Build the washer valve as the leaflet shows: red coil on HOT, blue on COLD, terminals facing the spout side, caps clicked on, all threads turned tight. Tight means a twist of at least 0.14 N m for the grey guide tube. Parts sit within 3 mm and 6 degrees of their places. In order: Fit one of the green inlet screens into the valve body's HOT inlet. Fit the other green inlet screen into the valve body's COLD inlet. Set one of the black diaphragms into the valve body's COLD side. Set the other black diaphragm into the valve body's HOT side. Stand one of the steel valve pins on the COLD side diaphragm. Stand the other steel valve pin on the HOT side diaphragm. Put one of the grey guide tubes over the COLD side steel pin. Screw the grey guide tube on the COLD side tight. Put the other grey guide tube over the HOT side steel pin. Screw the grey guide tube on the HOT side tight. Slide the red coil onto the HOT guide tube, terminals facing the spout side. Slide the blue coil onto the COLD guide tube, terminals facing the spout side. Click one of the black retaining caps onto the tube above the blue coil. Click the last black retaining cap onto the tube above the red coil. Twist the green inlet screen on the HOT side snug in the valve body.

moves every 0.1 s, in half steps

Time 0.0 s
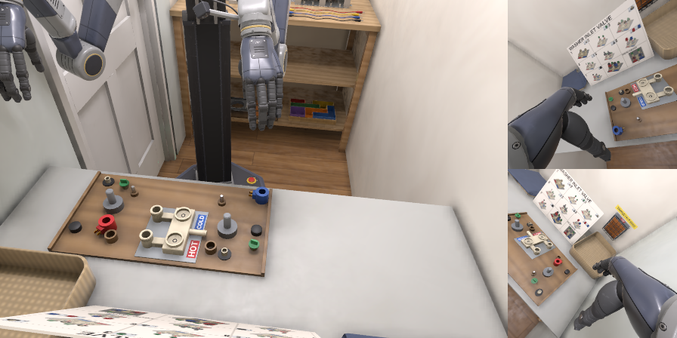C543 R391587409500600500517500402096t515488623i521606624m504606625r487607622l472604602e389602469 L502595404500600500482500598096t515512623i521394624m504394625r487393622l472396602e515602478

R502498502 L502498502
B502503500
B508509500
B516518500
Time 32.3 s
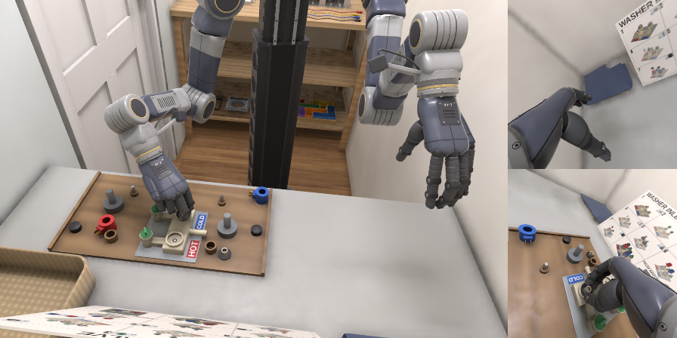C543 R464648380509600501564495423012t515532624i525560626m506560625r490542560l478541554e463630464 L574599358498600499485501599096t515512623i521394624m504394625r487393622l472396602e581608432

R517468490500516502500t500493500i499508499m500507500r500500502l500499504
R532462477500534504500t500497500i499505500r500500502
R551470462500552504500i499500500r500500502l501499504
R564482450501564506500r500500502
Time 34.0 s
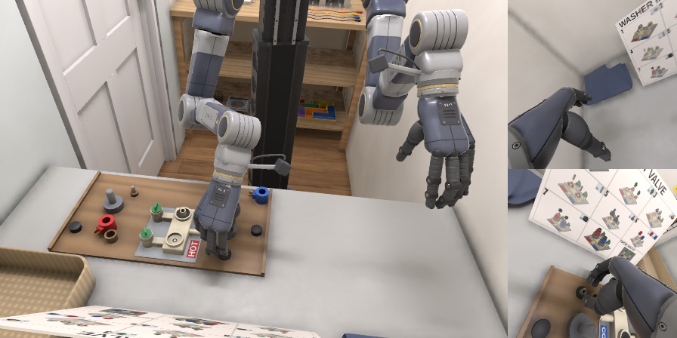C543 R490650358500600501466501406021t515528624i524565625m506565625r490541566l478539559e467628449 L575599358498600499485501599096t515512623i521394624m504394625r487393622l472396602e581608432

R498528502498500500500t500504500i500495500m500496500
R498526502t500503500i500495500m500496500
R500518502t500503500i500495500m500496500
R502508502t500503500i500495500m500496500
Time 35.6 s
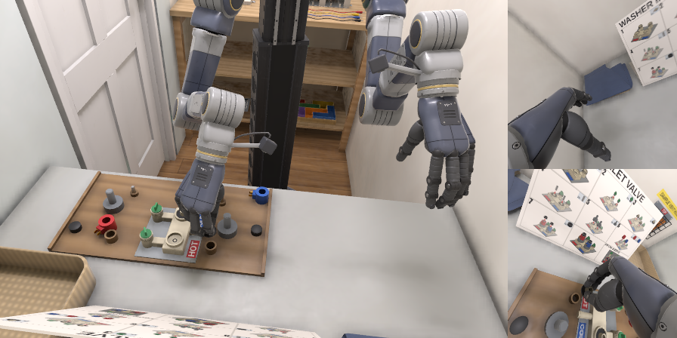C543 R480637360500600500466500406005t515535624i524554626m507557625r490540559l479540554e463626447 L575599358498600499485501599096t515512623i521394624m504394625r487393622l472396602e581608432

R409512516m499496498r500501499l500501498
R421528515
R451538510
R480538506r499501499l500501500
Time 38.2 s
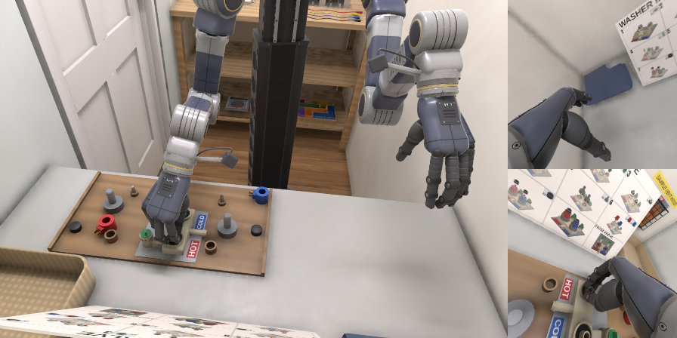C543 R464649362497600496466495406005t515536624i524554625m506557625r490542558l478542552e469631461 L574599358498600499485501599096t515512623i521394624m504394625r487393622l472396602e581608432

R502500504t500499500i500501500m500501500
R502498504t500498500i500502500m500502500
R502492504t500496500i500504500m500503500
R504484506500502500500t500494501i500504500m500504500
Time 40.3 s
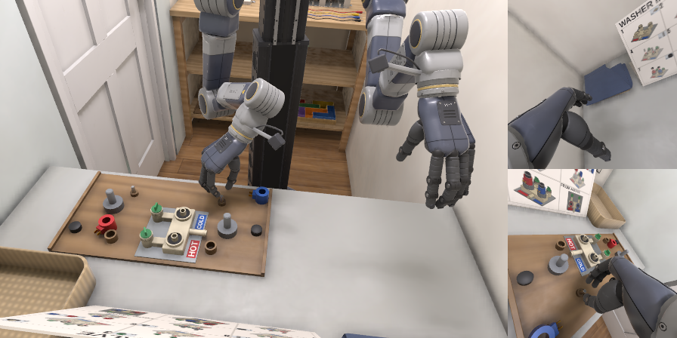C543 R486647396500600501413500450018t515530625i524564626m506564625r490540566l479539560e478632471 L575599358498600499485501599096t515512623i521394624m504394625r487393622l472396602e581608432

R498512502t500506500i500494500m500495500
R496526502
R496530504t500506500i500494500m500494500
R500526504t500506500i500494500m500494500
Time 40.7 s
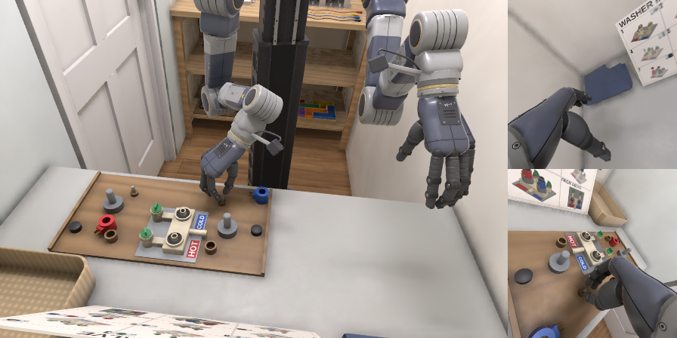C543 R486650396500600501413500450009t515535625i524559626m506559626r490540566l479539560e480632475 L575599358498600499485501599096t515512623i521394624m504394625r487393622l472396602e581608432

R500518502498502500500t500505500i500494500m500495500
R500508502t500506500i500494500m500494500
R500504502t501504499i499497499m500498499
Rt501508497i498496498m500497498r500500498l500501498
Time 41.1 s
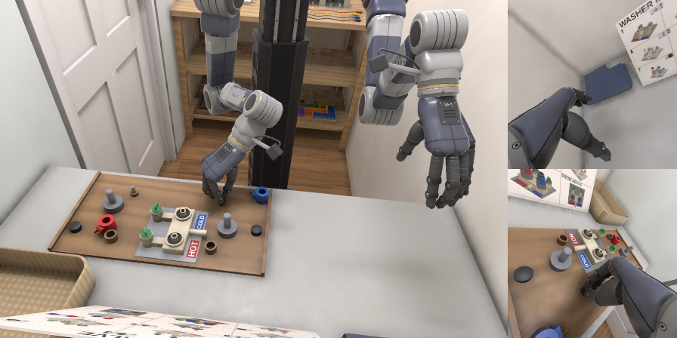C543 R486654396500600500413500451000t515539625i525553627m506553626r490540566l479539560e481632477 L575599358498600498485501599096t515512623i521394624m504394625r487393622l472396602e581608432

Ri498496498m500498498r500500497l501500497
R498498502t501507497i499498498m500499499r500500497l501500497
R498486502t501506498i500500499r500500497l501500498
R498472502i500500499l500501498
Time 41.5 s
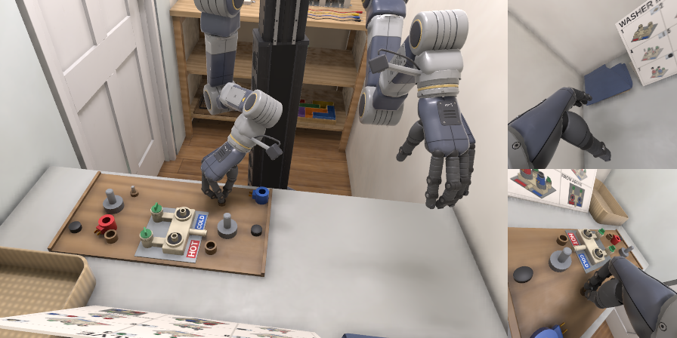C543 R486653396500600500413500451000t514539625i523551626m506554625r490540563l479539556e480632476 L575599358498600499485501599096t515512623i521394624m504394625r487393622l472396602e581608432

R494454497i500500498r500501498
R481442488i500500499
R459448469e464498437
R440464455e463494441
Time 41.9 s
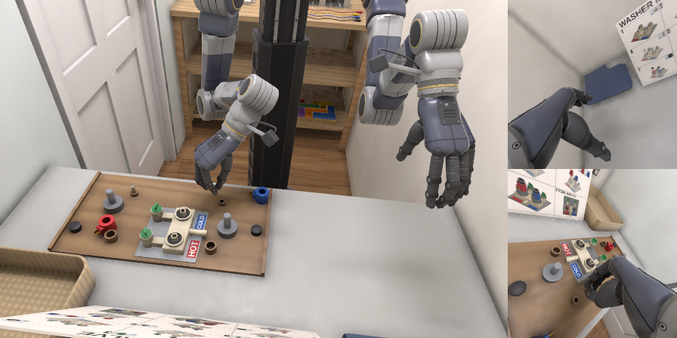C543 R481642392500600500413500451000t514540624i524553626m506554625r490541561l479540555e475632466 L575599358498600498485501599096t515512623i521394624m504394625r487393622l472396602e581608432

R429482450e468494457
R432496452e475494468
R447504462r500501499l500500499
R466506477t501506498i499497499m500497499r500501498
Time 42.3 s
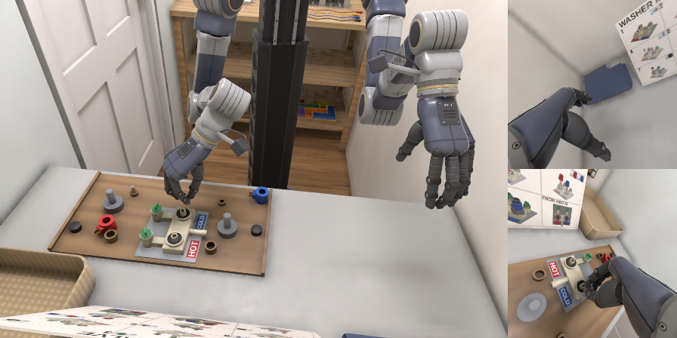C543 R467641382500600500413500451000t514540624i524553626m506554625r490541561l479540555e470631459 L574599358498600499485501599096t515512623i521394624m504394625r487393622l472396602e581608432

R485504489
R496500496l500501499
R498500500r500500499
hold
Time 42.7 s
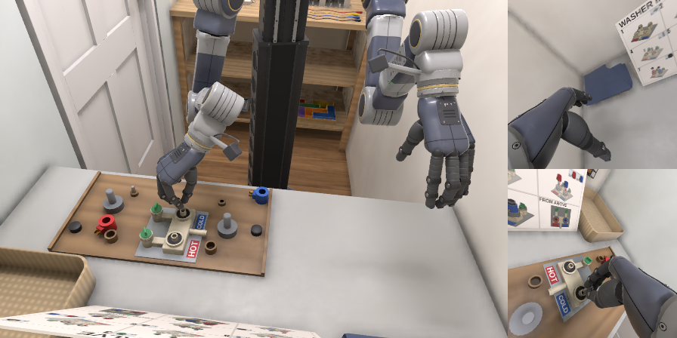C543 R465642380500600500413500451000t514540624i524553626m506554625r490542559l478541553e469631458 L575599358498600498485501599096t515512623i521394624m504394625r487393622l472396602e581608432

hold
hold
R504498504498498504500
R508500505497498514500
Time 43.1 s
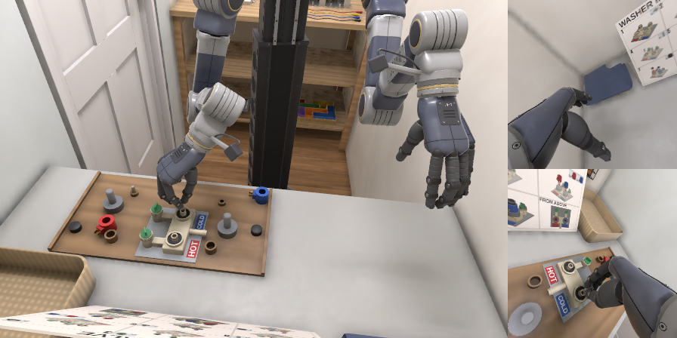C543 R465642380499600500413499450000t514540624i524553626m506554625r490542559l478541553e470631459 L574599358498600499485501599096t515512623i521394624m504394625r487393622l472396602e581608432

R510504505498500522500
R510504505496500524500
R508504503496500518500
R504506504499500508500
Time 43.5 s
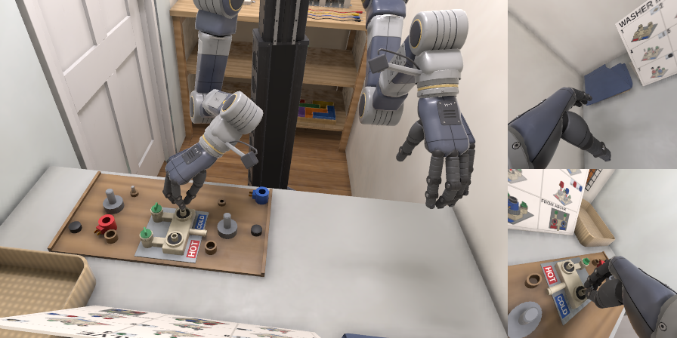C543 R466643381483598497415483450000t514540624i524553626m506554625r490542559l478541553e472631461 L575599358498600499485501599096t515512623i521394624m504394625r487393622l472396602e581608432

R500508502
R500508502
R500508502
R500510502
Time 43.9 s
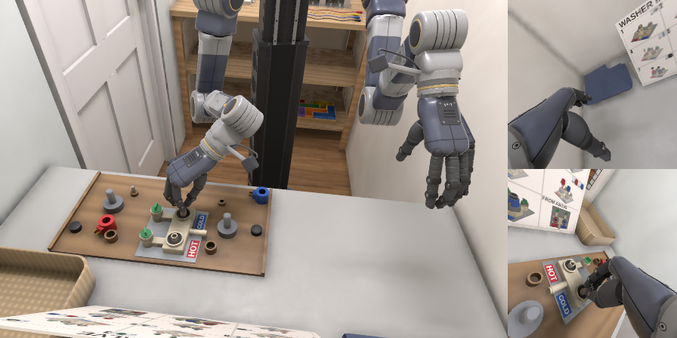C543 R466645381483598497415484450000t514540624i524553626m506554625r490542559l478541553e472632462 L575599358498600499485501599096t515512623i521394624m504394625r487393622l472396602e581608432

R500508502
R500504502
hold
hold
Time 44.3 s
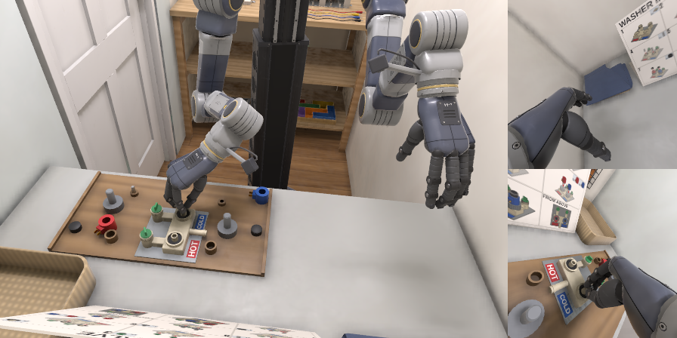C543 R466646381483598498415484450000t514540624i524553626m506554625r490542559l478541553e473632463 L575599358498600499485501599096t515512623i521394624m504394625r487393622l472396602e581608432

hold
Rt501505499i499497499m500498499
Rt501499499i500503499m500503499r500500502l500500502
Rt501492500i501510501m500508500r500497504l501497504
Rt501490500i501508499m500509500r500499506l500499503
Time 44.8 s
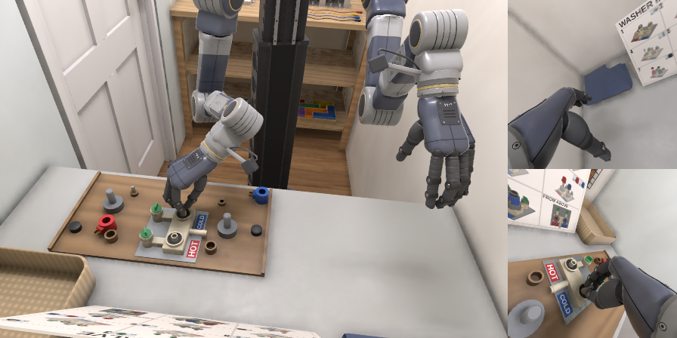C543 R466646381483598497415484450004t515538624i524557625m506557625r490541561l478540555e473632463 L575599358498600499485501599096t515512623i521394624m504394625r487393622l472396602e581608432

R500490502t500491501i499507500m500507501
R496482504r500501503l500500502
R475476516500506498500l500500502
R452476530501512494500
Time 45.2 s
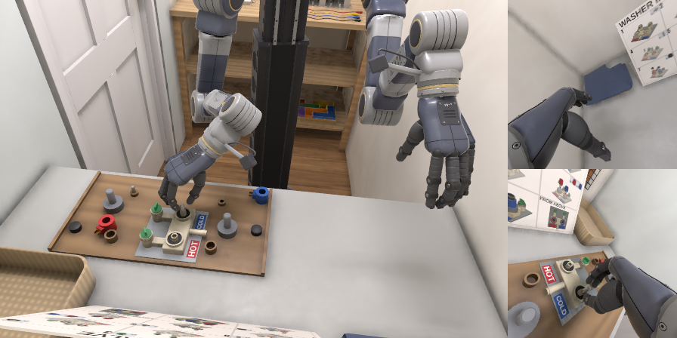C543 R464643382483599498414484452019t515530625i523564625m506564626r490540565l478539558e472632463 L575599358498600499485501599096t515512623i521394624m504394625r487393622l472396602e581608432

R431482542501518490500l501500501
R418490549501522490500
R414496552501522490500
R414500552499522488500
